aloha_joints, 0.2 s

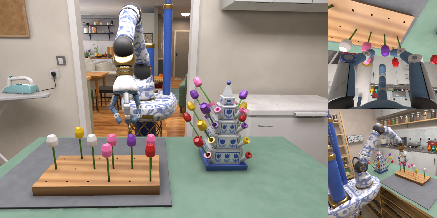R joints 11 29 10 95 -1 38 -74, 619 -16 215, 31 6 -95, 29 94 15, 41, tips 0 -29 146, 25 15 147, -25 15 147. Torso joints 585. Base. Camera 1293 88 452, -96 3 -28, 3 100 1
[0.197, 0.502, 0.179, 1.666, -0.020, 0.664, -1.288, 0.29, 0.000, -0.029, 0.146, 0.025, 0.015, 0.147, -0.025, 0.015, 0.147, 0.585, 0.000, 0.000, 0.000]

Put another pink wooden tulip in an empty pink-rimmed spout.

[0.279, 0.569, 0.192, 1.611, 0.002, 0.651, -1.370, 0.29, 0.000, -0.028, 0.146, 0.025, 0.015, 0.147, -0.025, 0.015, 0.147, 0.585, 0.000, 0.000, 0.000]
